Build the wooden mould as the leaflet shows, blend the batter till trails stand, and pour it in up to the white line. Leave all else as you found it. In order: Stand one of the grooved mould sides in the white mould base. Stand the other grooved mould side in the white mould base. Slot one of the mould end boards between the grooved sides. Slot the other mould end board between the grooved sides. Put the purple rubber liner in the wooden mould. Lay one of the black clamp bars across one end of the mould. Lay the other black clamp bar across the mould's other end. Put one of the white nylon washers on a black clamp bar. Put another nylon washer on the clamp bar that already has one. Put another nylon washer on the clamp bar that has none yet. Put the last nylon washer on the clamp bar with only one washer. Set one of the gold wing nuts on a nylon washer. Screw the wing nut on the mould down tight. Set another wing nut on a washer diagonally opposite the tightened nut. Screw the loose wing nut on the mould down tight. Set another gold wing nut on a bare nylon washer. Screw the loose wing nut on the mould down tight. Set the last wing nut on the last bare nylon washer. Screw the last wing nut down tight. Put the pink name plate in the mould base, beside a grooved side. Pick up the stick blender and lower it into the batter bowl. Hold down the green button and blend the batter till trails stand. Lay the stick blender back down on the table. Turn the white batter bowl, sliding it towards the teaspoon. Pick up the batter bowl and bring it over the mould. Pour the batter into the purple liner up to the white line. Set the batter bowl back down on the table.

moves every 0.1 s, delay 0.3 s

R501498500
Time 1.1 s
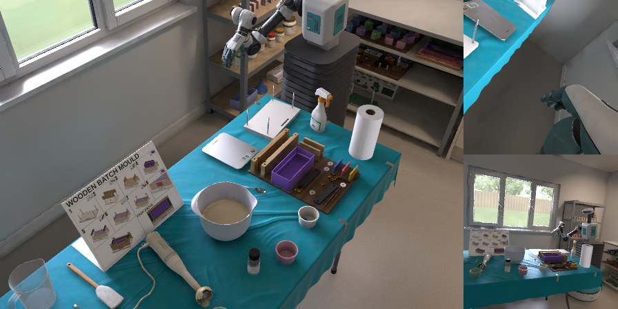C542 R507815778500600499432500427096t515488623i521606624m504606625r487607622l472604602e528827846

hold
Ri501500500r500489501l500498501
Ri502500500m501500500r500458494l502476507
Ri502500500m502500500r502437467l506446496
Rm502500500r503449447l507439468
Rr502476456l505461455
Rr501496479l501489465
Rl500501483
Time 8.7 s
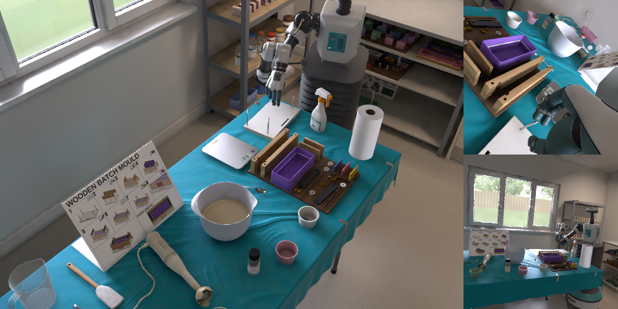C542 R553814688501600499467500406022t515528624i523565626m506565625r490540566l479539560e545827759

B504504507
B504504507
B504504507
R502499499
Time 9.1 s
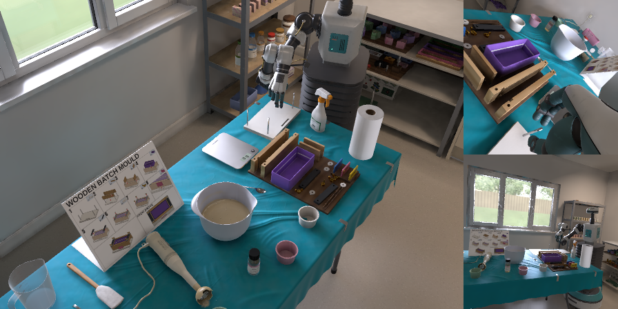C542 R556814685501600499469500405022t515528624i523565626m506565625r490540566l479539560e547827755

R500498502
hold
hold
hold
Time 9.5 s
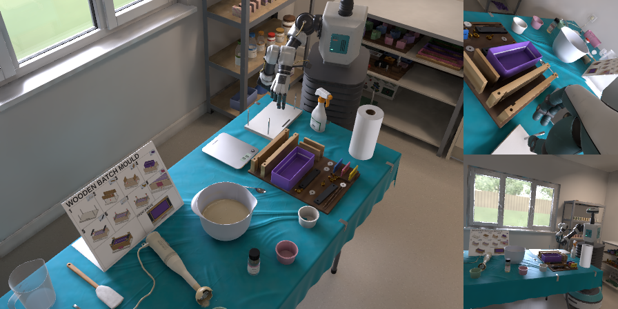C542 R558814683501600499470500405022t515528624i523565626m506565625r490540566l479539560e548827753

hold
hold
hold
hold
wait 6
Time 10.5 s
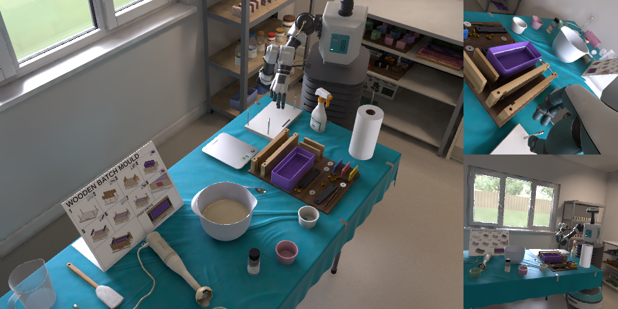C542 R558814683501600499470500405022t515528624i523565626m506565625r490540566l479539560e547826753

R499494500
R496490499
R494486498499500500500
R496489499
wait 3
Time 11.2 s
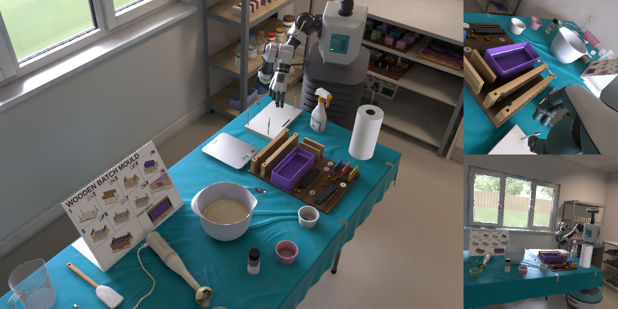C542 R556811683501600499470499405022t515528624i523565626m506565625r490540566l479539560e546824752

hold
hold
R502498500
hold
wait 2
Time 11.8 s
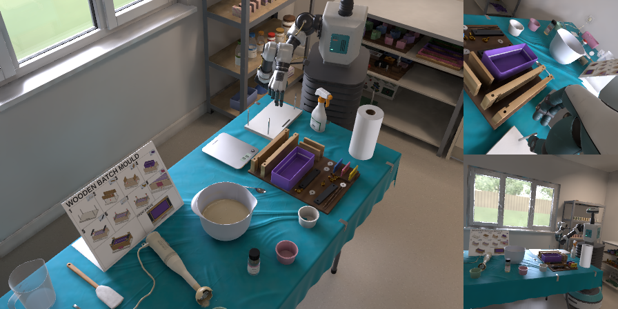C542 R555810682501600499470499405022t515528624i523565626m506565625r490540566l479539560e545823752

R500495498499500500500
R498491494498500499500
R494485486495501499500
R491480479493501498500
R489476474492501498500
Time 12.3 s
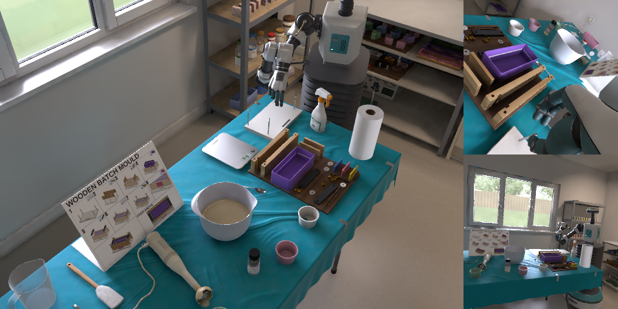C542 R555810682501600498470499405022t515528624i523565626m506565625r490540566l479539560e545823752

R487473473492501498500
R487472474491502498500
R487472475491502498500
R487472477491502498500
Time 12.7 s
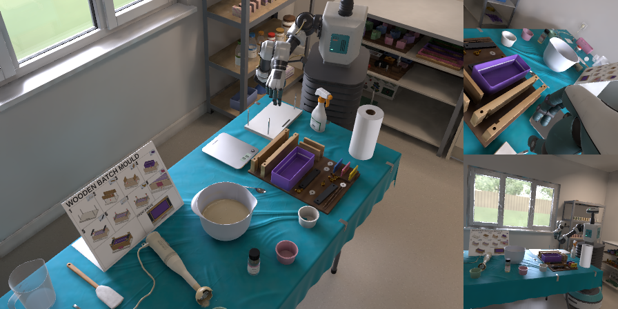C542 R552803674503600491469492405022t515528624i523565626m506565625r490540566l479539560e544819748

R488474478492502498500
R491479484493501498500
R495486490
R498492496
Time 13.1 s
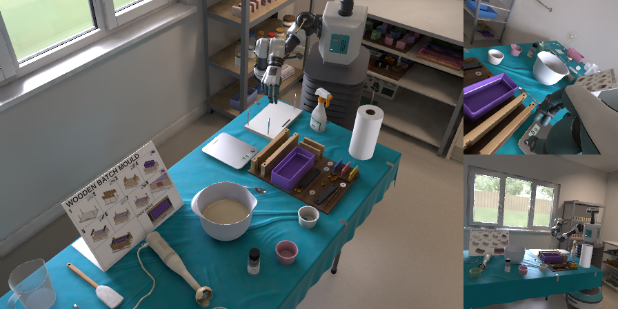C542 R546793664506598480466483408022t515528624i523565626m506565625r490540566l479539560e542813743

R501496499499500500500
hold
hold
hold
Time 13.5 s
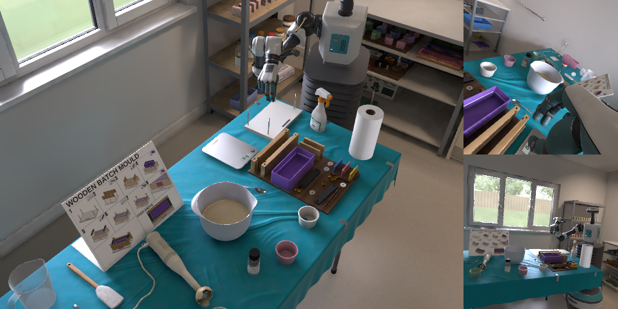C542 R543787659508596474465478409022t515528624i523565626m506565625r490540566l479539560e542809741

B500499505
B499495519
B499490535
B498487542
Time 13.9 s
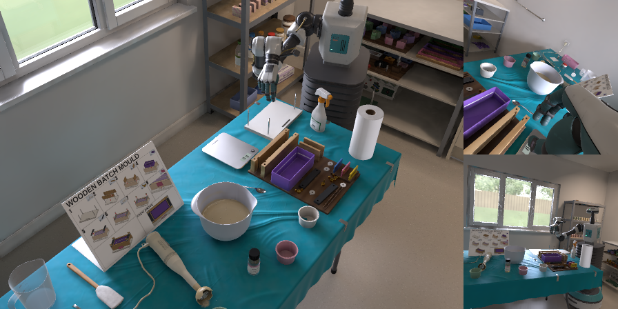C542 R543787658508596473465477409022t515528624i523565626m506565625r490540566l479539560e542809741

B498489536
B499494519
hold
hold
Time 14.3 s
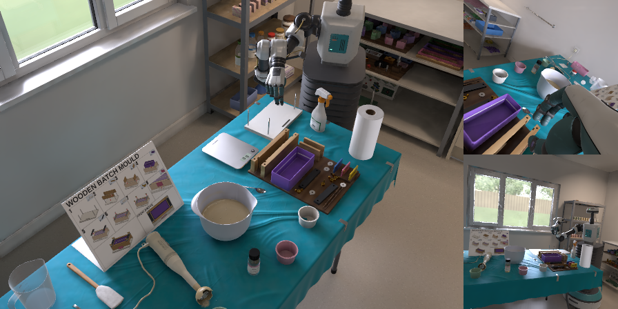C542 R552787651511596474474478406022t515528624i523565626m506565625r490540566l479539560e542809734

hold
hold
hold
hold
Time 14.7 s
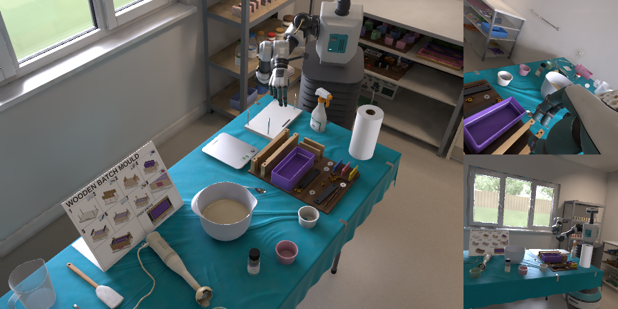C542 R555787650511596474476477406022t515528624i523565626m506565625r490540566l479539560e543809731

hold
hold
hold
hold
R503498499499500499500
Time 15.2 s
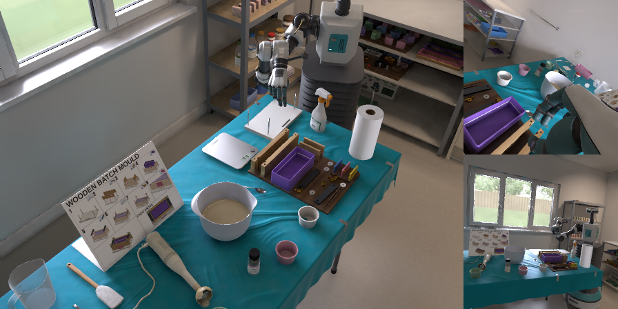C542 R554787650511596474476478406022t515528624i523565626m506565625r490540566l479539560e543809732

R505498498498499497500
R507499496497499496500
R509499495497499495500
R511498494496499494500
R513497493495498492500
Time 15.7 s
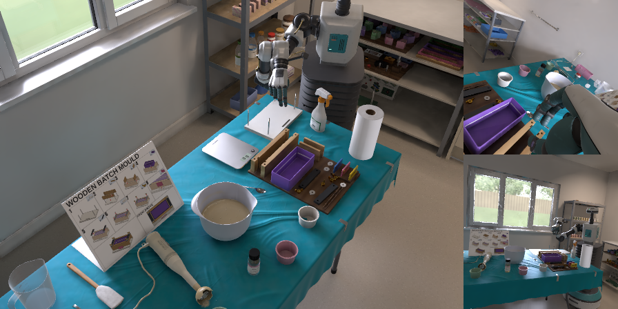C542 R555787650513596473476477406022t515528624i523565626m506565625r490540566l479539560e543810732

R514497492494498490500
R515497491494498489500
R517496491494498487500
R518495490493498485500
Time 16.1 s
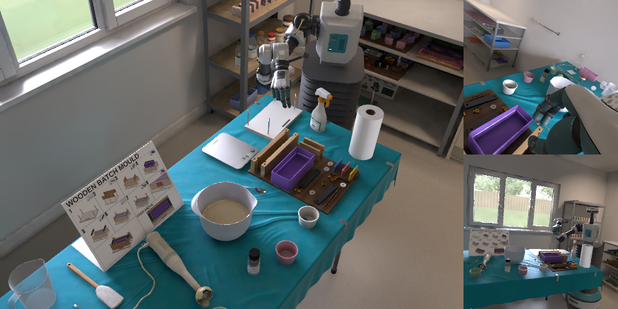C542 R559787647521593469475474407022t515528624i523565626m506565625r490540566l479539560e544811732

R519493490492498483500
R519492490492498481500
R518491491492498479500
R517489491492499477500
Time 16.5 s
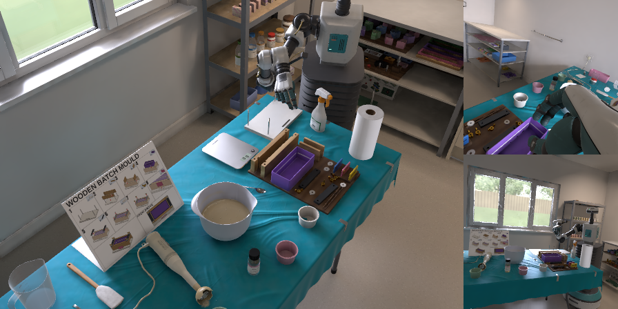C542 R566786643537585462473471408022t515528624i523565626m506565625r490540566l479539560e546813733

R516488492492499475500
R514486492493500473500
R510485492493500471500
R506484493493501469500
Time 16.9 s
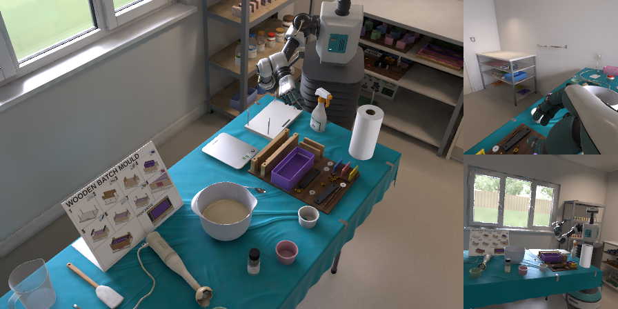C542 R573782638559567455467470411022t515528624i523565626m506565625r490540566l479539560e548817734

R501484493493502466500
R495484494494502464500
R488485494494503461500
R501498501500500500500
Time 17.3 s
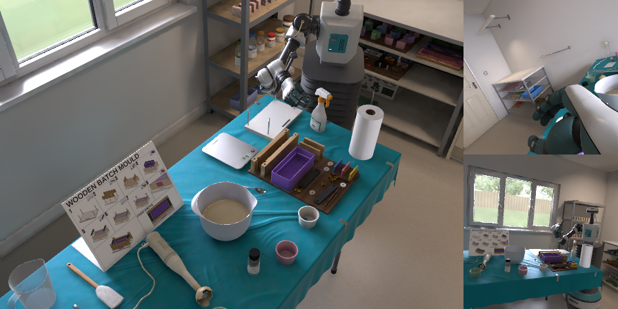C542 R578776635579536450456476413022t515528624i523565626m506565625r490540566l479539560e550821736

hold
R501498501
hold
hold
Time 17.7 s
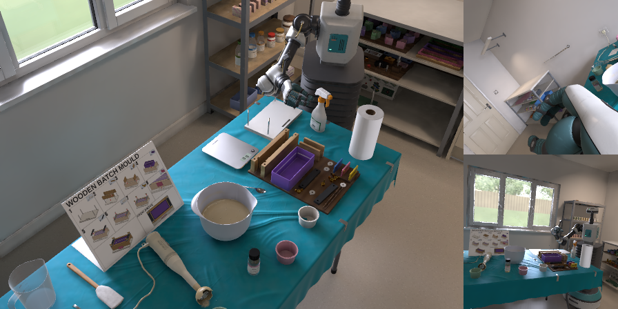C542 R577772633584516448451483415022t515528624i523565626m506565625r490540566l479539560e552824737

hold
R501496501499500500500
R501491501498500497500
R499481501496500492500
R497469502494499485500
R493458503491499479500
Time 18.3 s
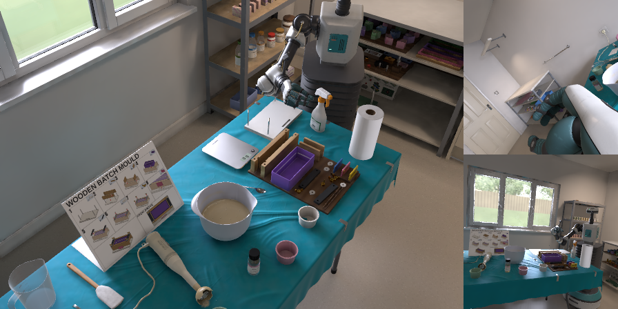C542 R577772633584515448450483415022t515528624i523565626m506565625r490540566l479539560e552824737

R488449505489498474500
R480442507488498468500
R471437509487498462500
R460437511486497457500
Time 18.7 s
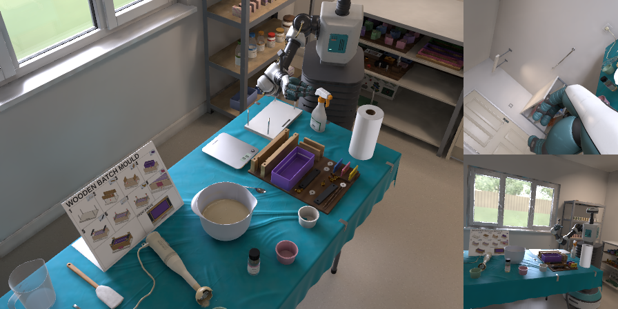C542 R575759634585492449448486416022t515528624i523565626m506565625r490540566l479539560e552822736

R450440512486496453500
R440449512487495450500
R433459511488495448500
R428472509490494447500
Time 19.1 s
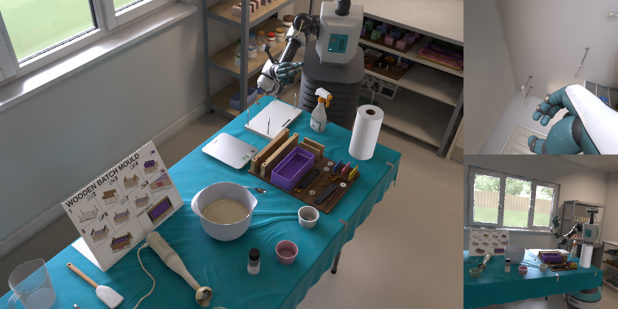C542 R561734637570442458447499415022t515528624i523565626m506565625r490540566l479539560e553819732

R426485506491493446500
R429499502492493447500
R435511497493493449500
R444520493495493452500
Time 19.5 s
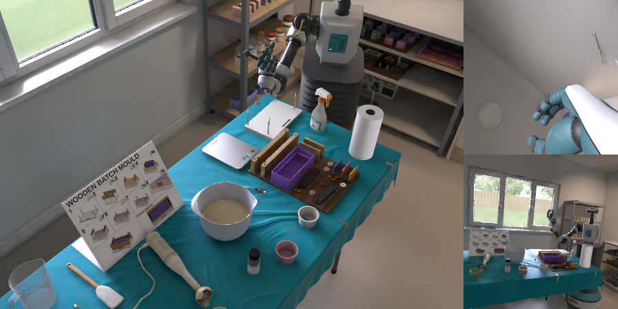C542 R532718641518405473461519410022t515528624i523565626m506565625r490540566l479539560e554815728

R454526491497494456500
R464529490498494461500
R474528490499495466500
R482525490499496472500
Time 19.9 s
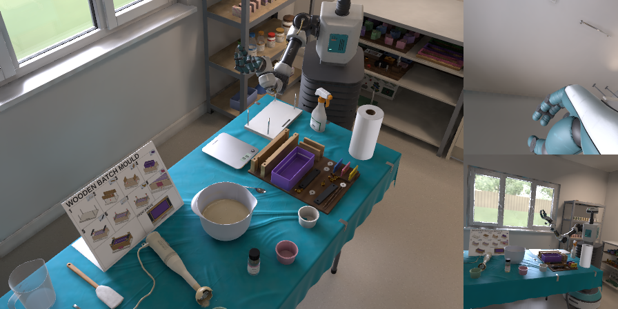C542 R504724640457412480486529405022t515528624i523565626m506565625r490540566l479539560e556811724

R489519492500497479500
R494514495500498486500
R498506498500499493500
hold
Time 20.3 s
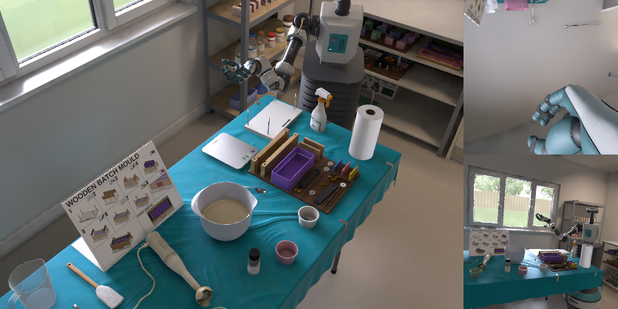C542 R493736635426437477505529404022t515528624i523565626m506565625r490540566l479539560e558808722

hold
R502497501500500500500
hold
R502498501
R504501502501499498500
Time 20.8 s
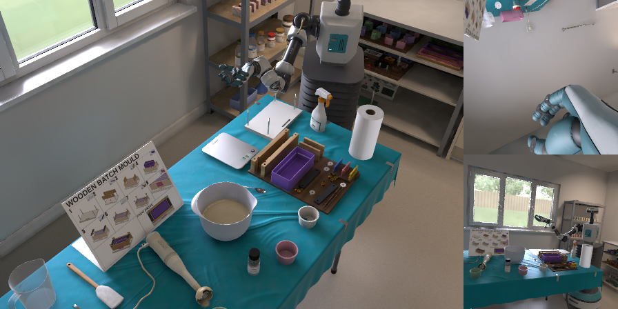C542 R491740634420444476509529405022t515528624i523565626m506565625r490540566l479539560e558807721

R508506502501499495500
R514512502502498489500
R519520501504498484500
R523524502505497481500
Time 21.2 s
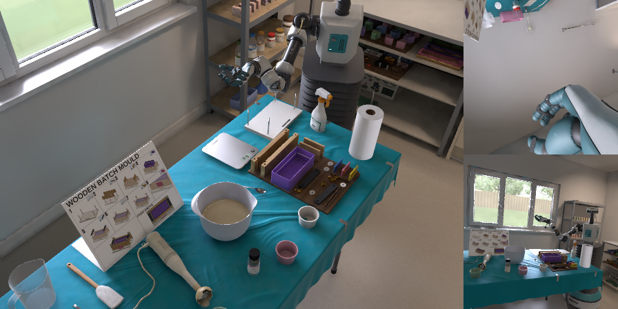C542 R491740634420445476509529405022t515528624i523565626m506565625r490540566l479539560e558807721

R524527502505497480500
R524526502505497480500
R523526502506497480500
R523527502507497479500
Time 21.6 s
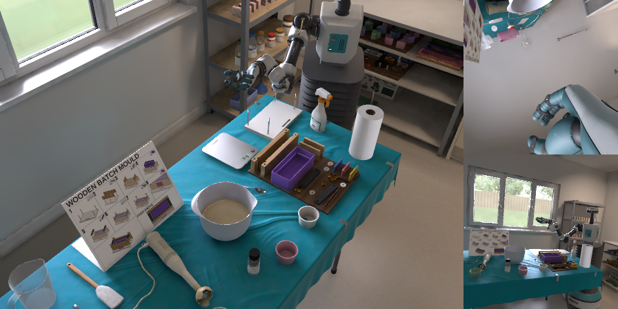C542 R497748634412462471518531407022t515528624i523565626m506565625r490540566l479539560e563810720

R523527502507497479500
R523526502507497480500
R523526502507497480500
R522527502507497480500
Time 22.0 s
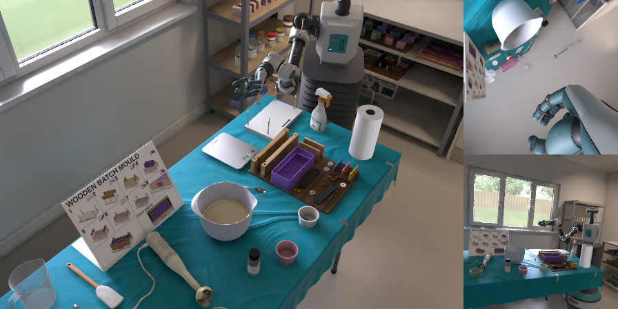C542 R506761634407490465530531410022t515528624i523565626m506565625r490540566l479539560e569811719

R522527501507497480500
R521527501508497480500
R521526501508497480500
R521526501509497480500
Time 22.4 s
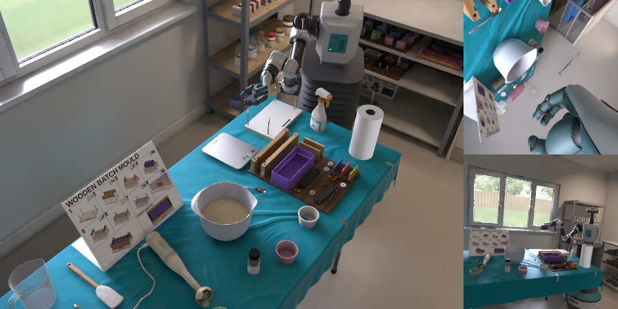C542 R514773635409518462542530414022t515528624i523565626m506565625r490540566l479539560e572812718

R521527501509497480500
R521527501509496480500
R521528501509496481500
R521528500510497481500
